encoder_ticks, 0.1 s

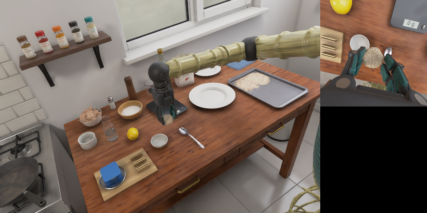R joints 62 38 112 103 70 98 -89, 728 -122 1007, 0 0 -100, -52 -86 0, 53. Torso joints 826. Base. Camera 292 495 1632, 48 -64 -60, -85 -49 -16
2755,2483,3317,3223,2843,3160,1030,53,826,0,0,2048

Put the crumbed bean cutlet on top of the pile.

2771,2410,3304,3168,2828,3162,1046,53,827,0,0,2048
